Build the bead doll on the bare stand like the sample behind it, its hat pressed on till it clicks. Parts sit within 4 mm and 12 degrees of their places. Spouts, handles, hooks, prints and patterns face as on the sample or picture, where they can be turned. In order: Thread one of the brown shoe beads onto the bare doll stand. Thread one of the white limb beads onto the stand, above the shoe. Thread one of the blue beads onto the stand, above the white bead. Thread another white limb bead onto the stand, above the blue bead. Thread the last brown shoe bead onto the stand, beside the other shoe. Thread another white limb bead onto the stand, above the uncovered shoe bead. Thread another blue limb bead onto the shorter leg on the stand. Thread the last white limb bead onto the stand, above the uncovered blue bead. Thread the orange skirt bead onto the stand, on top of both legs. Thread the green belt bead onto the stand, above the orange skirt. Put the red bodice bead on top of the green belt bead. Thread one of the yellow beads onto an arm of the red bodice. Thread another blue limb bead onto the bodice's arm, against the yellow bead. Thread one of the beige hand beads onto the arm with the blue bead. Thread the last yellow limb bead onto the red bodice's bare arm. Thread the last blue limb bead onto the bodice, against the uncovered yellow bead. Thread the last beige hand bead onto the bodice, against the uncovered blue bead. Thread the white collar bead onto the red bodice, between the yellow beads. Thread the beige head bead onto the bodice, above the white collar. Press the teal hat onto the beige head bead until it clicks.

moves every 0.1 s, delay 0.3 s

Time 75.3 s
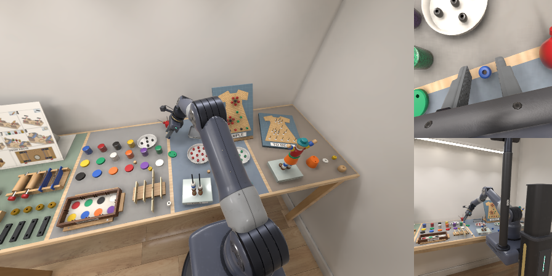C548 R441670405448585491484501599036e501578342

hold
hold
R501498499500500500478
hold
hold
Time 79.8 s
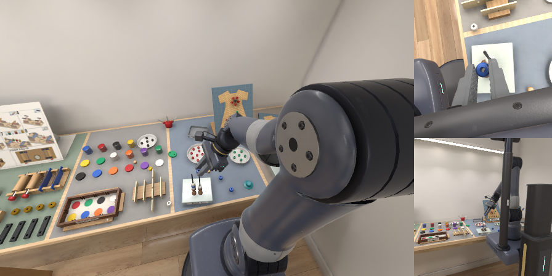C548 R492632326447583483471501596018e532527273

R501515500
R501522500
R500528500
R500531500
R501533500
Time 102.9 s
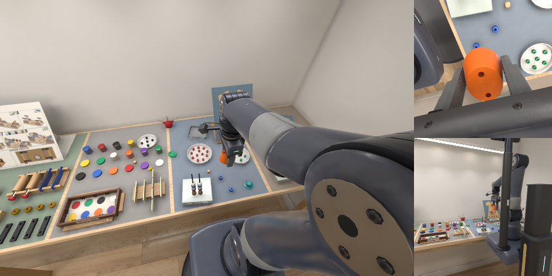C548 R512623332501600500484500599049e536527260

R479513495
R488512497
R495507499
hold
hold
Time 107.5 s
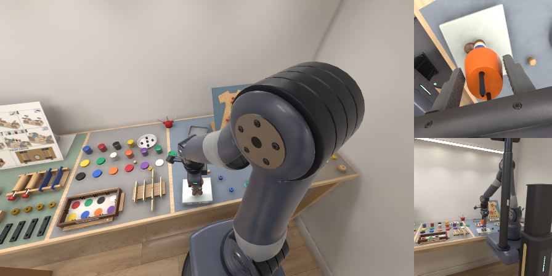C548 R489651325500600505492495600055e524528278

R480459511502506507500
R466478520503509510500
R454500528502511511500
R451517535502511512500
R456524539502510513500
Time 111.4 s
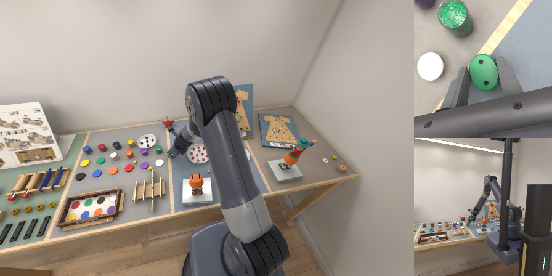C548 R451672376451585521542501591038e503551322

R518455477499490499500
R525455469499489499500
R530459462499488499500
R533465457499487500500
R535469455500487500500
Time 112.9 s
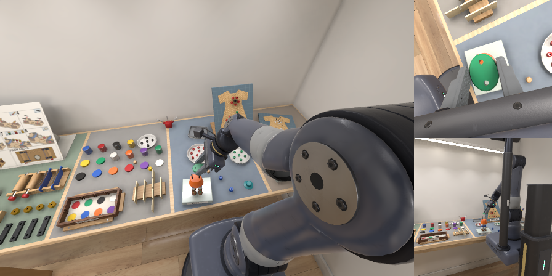C548 R492630326447585495492501600038e533527264

hold
hold
R493500501
R486501500500499499500
R487501500
R492500500
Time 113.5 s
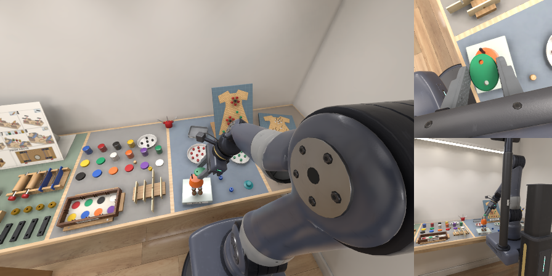C548 R493632326447585495492501600038e533527265

R497502500
R500504500
R501506500
R501509500
R500511500
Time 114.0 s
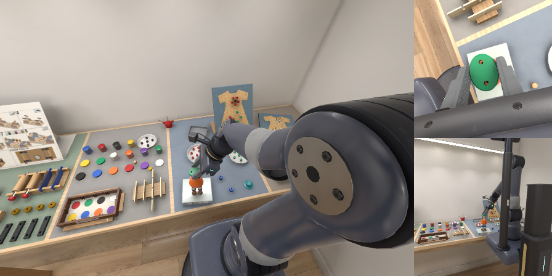C548 R488633325448585494491501600038e533526267

R500513500
R501513500
R501511500500500500510
R501507500500500500506
hold
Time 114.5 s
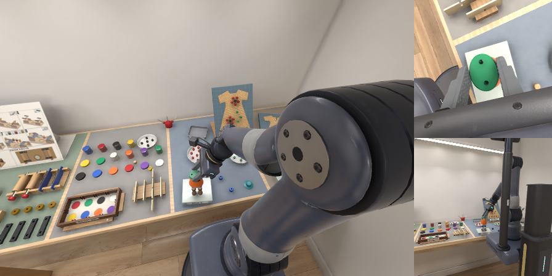C548 R488639325448585494491501600038e532527273

hold
hold
hold
R502493500
R504486500
R506478500
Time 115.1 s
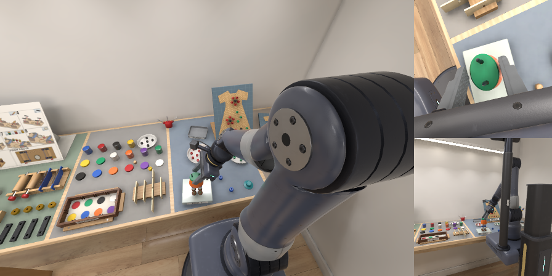C548 R488642325448585494491501600044e531527275

R505473504500500501508
R495477520500501502500
R483485538500501502500
R475495551500501503500
R473503555500502504500
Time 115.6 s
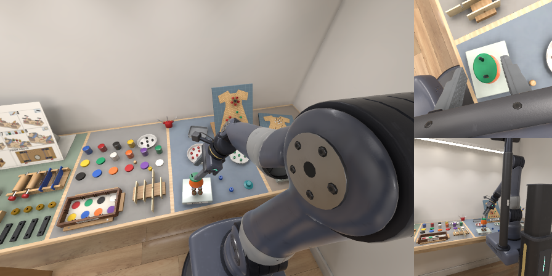C548 R488630329446584495492501600052e533527268

R473507557500502504500
R473508558501502504500
R473509556501502504500
R472510557500502505500
R472511558500502505500
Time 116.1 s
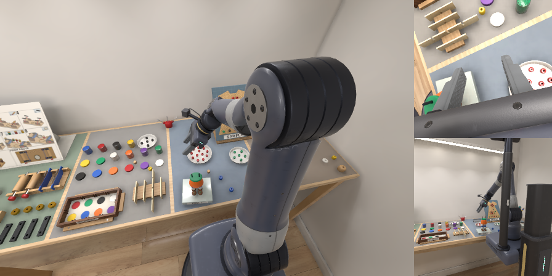C548 R473631358442581496494501600052e526532296

R473511557501502504500
R473511557501502504500
R473511556501502504500
R473512556501502505500
R473512555500502505500
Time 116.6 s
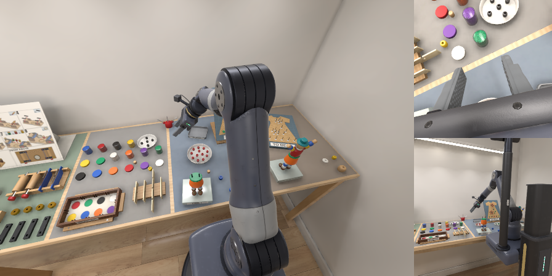C548 R457638389436577497497502600052e517547322

R475513553500502504500
R476514551501502504500
R481514540501502503500
R487513529
R492512519
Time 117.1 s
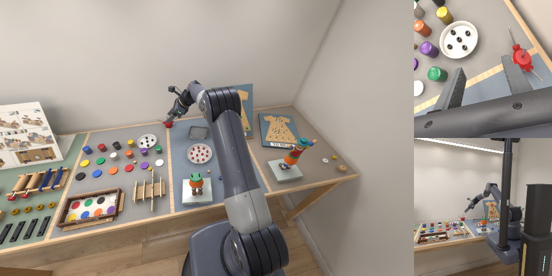C548 R442645418430572498500502600052e509574343

R496510509
R499506503
hold
hold
hold
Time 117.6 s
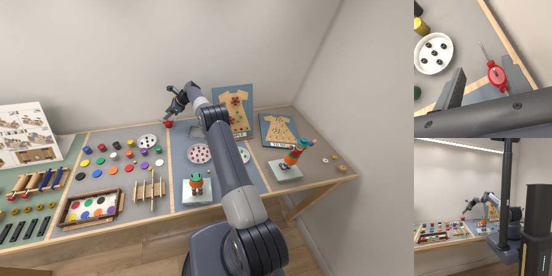C548 R437652427430571499501502600052e506590349

hold
hold
R500498499
hold
R501498499
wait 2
R499503504
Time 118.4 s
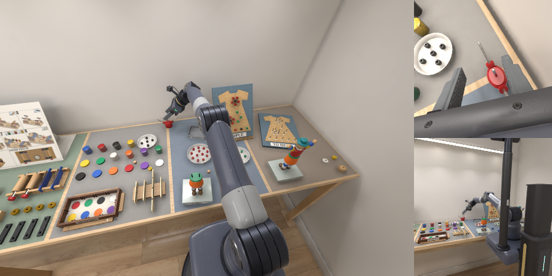C548 R437651427430571500501501600052e506589349

R497508509500499500500
R498518507500498500500
R499526502500498501500
R500529500
R501528499501500500496
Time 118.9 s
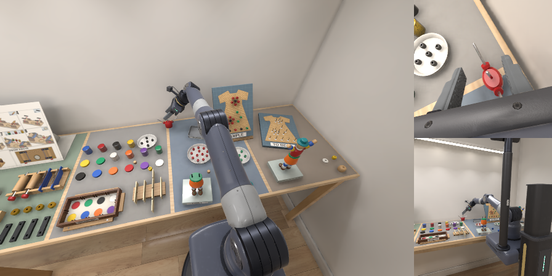C548 R436656429430571498499502600052e505599351

R501524499
R500516499500500500500
R501509499
hold
hold
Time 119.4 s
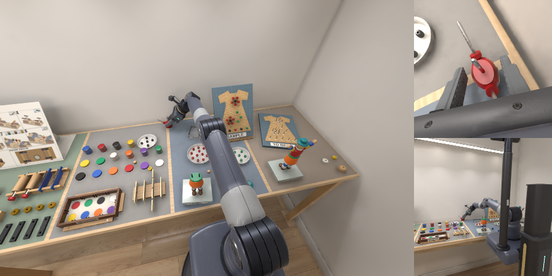C548 R436670429430571498498501600048e505608353

R501499499500500500474
hold
hold
hold
hold
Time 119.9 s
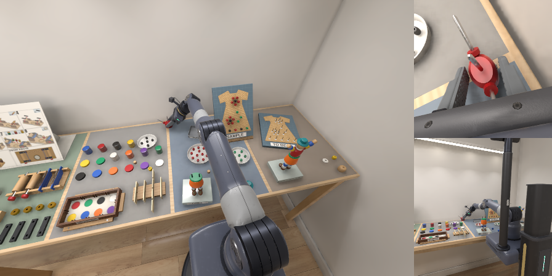C548 R436671429430571498498501600035e505609353

hold
R500492499
R501485496501499500500
R504480487503497498500
R508479478506494496500
R511481472510488492500
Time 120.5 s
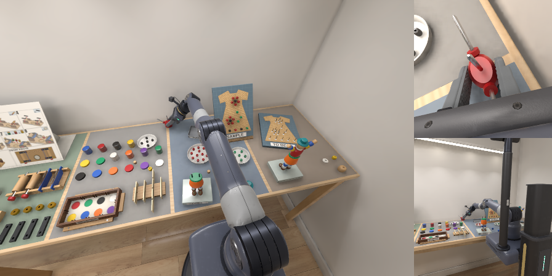C548 R436668429430571498498501600034e505605352

R512484469513482488500
R512486469515479486500
R512488470514478486500
R512488471512477486500
R513488472511476487500
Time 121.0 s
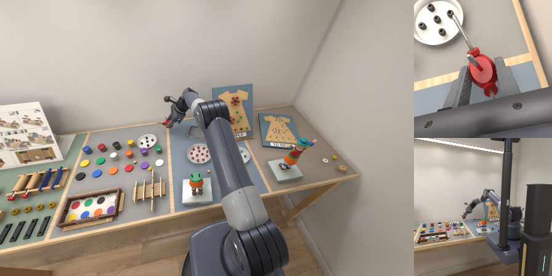C548 R442659415443582498471483594034e505578343

R513488471510475487500
R512489471509476487500
R511489471508475487500
R512488471506474487500
R513488471505474487500
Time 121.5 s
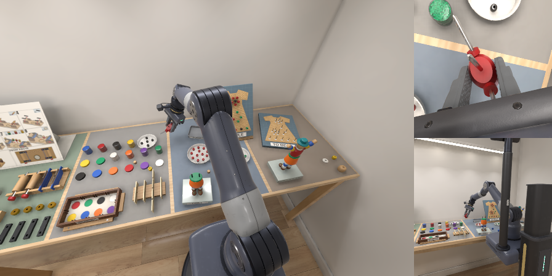C548 R448653400466594496429477566034e503562332

R513488471504474487500
R513488470502474487500
R512489471501474488500
R513488470499474488500
R513488470498474488500
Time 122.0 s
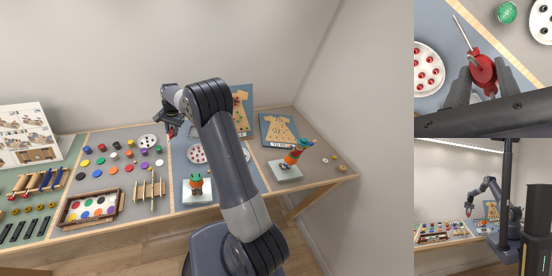C548 R455647384492600495403493521034e501552321

R512488471497474488500
R512488471495474488500
R513488471494474488500
R513488471493475488500
R512488470491475488500
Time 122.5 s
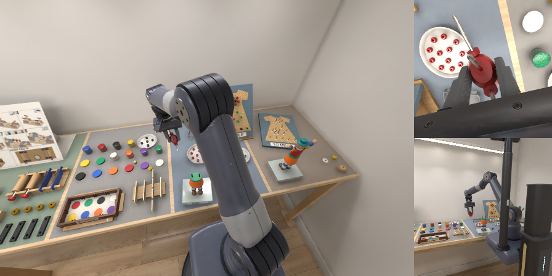C548 R462640369518598494406515471034e499546312

R512487470490475488500
R513488470489476488500
R513488471488476489500
R513488471486477489500
R512488470485478488500
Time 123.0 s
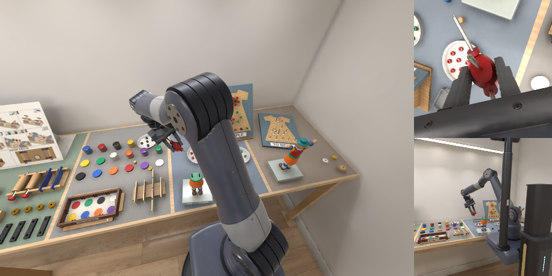C548 R469634353543590493436525428034e498542303

R512488469484479488500
R513489469484481489500
R513491469486484492500
R511494469489489494500
R508499477494494496500
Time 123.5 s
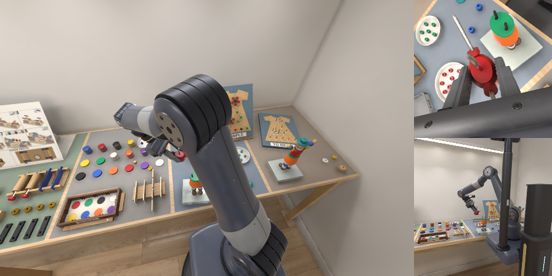C548 R476628337565576492476511404034e496540296

R505504486
R503504494499500500500
R502501498
hold
hold
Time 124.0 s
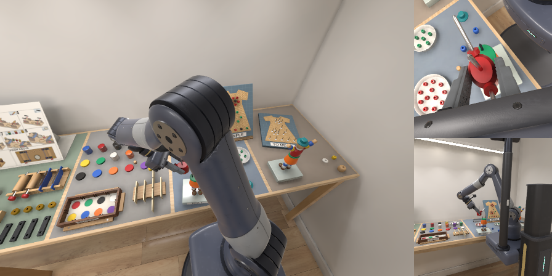C548 R479628326571570492488502401034e497538292

R506499499
R513499498
R520498497
R524498497
R521500498
R515502498
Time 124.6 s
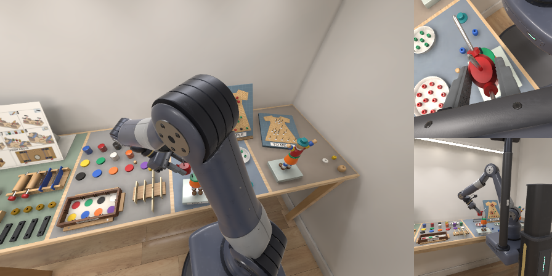C548 R483628326571570492488501401034e500536291

R507502499
hold
hold
hold
R501500500
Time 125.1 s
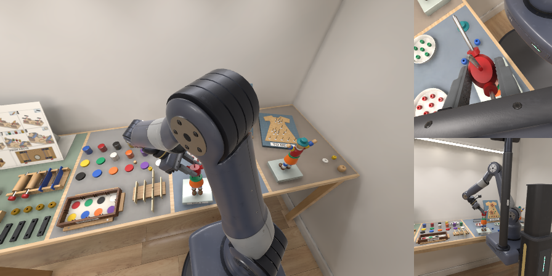C548 R490628325571570492488501401034e503535289

R502502500
R502503500
R501504500
R501504499
R501504499
hold
R501501500
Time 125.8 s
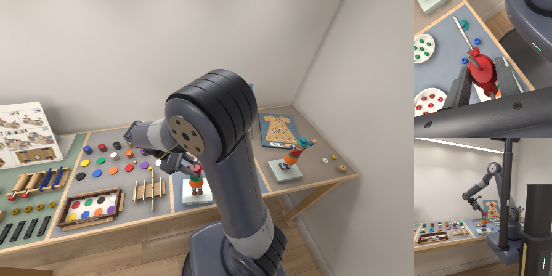C548 R491630325571570492488501401034e503535290

hold
hold
hold
R501503500
R501507500
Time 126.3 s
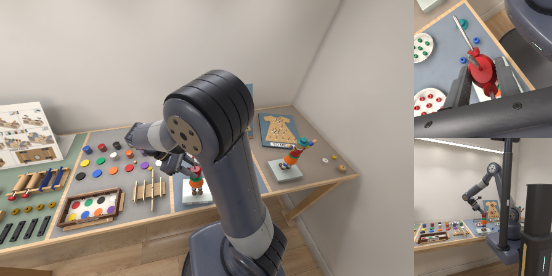C548 R491631325571570492488501401034e502535290

R501509500
R501508500500500500510
R501504500500500501505
hold
hold
hold
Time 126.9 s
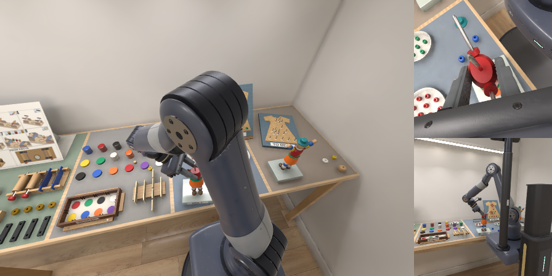C548 R491635325571570492488501401039e501536292

hold
R498494500
R495486500
R492477501
R489470502500499500497
R481464507500499501500
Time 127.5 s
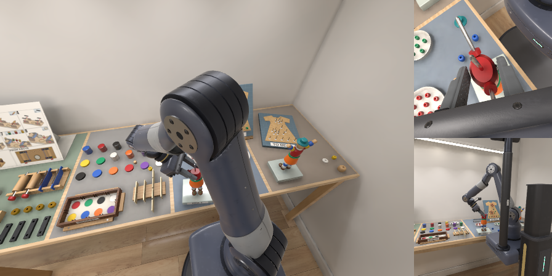C548 R489632325570571492488501401039e501536291

R473466512501499503500
R460484520501499504500
R450507526500499505500
R446521529500499505500
R447527528500499505500
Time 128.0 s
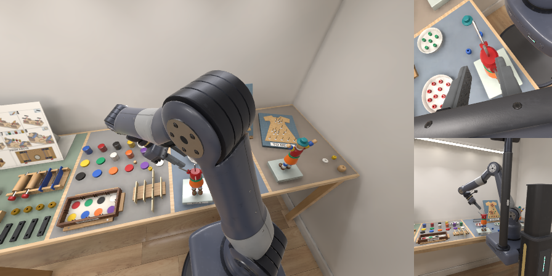C548 R475617330567574494489502401036e499536291

R450533526500499505500
R452538525501498505500
R457544522501498505500
R462549519501499506500
R470555516501499506500
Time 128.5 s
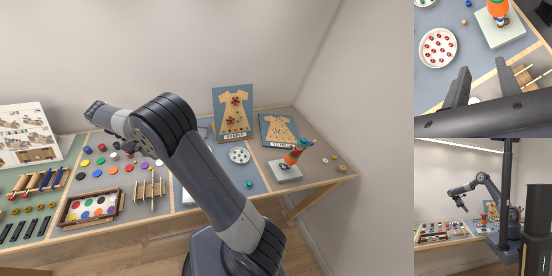C548 R447632344561579495491501400036e478555304

R478556511501498505500
R487549506
R494537503500499503500
R498527501
R501517500
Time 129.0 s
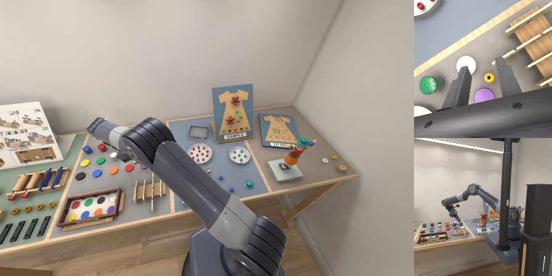C548 R432660351555584497494501400036e466576311

R501509500
R501502500
hold
hold
R501504499
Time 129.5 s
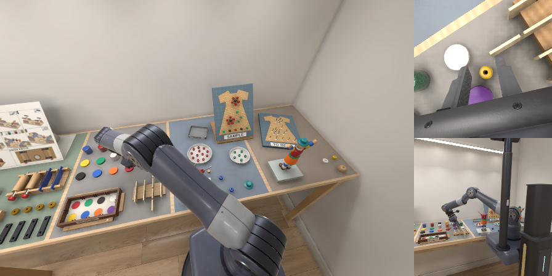C548 R431669352553585497494500400036e464580313

R500509499501500500496
R500512499
R501510500
R501506500
hold
R501499499
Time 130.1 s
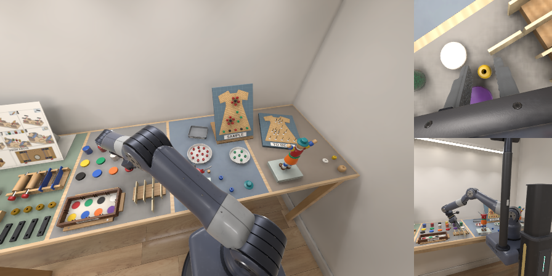C548 R431673352553585498494501400032e463583313

R501499499500500500479
hold
hold
hold
hold
